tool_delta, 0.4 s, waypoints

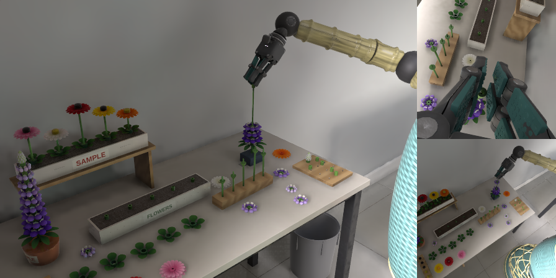R 145 527 1524, -56 71 -44, -62 1 79, 12. Camera 863, -1 45 89, 100 2 0

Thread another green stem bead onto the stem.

R446500554500500500497
